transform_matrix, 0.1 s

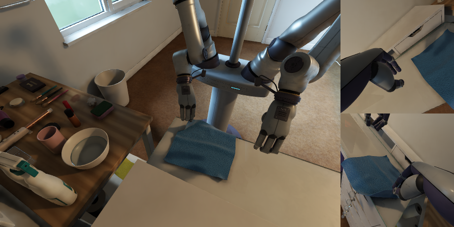R 483 -22 812, 15 10 -98, 81 56 18, 0, tips 18 47 135, 23 58 138, 6 50 136, -12 52 134. L 509 257 872, 1 0 -100, -100 -9 -1, 24, tips 16 -31 137, 24 -72 138, 6 -72 138, -14 -72 133. Camera 924 191 1358, -56 -40 -73, -54 84 -5
right matrix: -0.565 0.812 0.147 0.483 0.825 0.556 0.097 -0.022 -0.003 0.176 -0.984 0.812; gripper: 0.000; thumb: 0.018 0.047 0.135; index: 0.023 0.058 0.138; middle: 0.006 0.050 0.136; ring: -0.012 0.052 0.134
left matrix: 0.087 -0.996 0.013 0.509 -0.996 -0.087 0.005 0.257 -0.004 -0.014 -1.000 0.872; gripper: 0.024; thumb: 0.016 -0.031 0.137; index: 0.024 -0.072 0.138; middle: 0.006 -0.072 0.138; ring: -0.014 -0.072 0.133

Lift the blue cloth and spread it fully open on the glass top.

right matrix: -0.543 0.819 0.184 0.464 0.839 0.530 0.118 -0.050 -0.001 0.219 -0.976 0.798; thumb: 0.020 0.071 0.124; index: 0.022 0.043 0.131; middle: 0.005 0.044 0.133
left matrix: 0.087 -0.996 0.014 0.509 -0.996 -0.087 0.006 0.257 -0.005 -0.014 -1.000 0.872; thumb: 0.016 -0.031 0.136; middle: 0.005 -0.073 0.138; ring: -0.013 -0.072 0.133
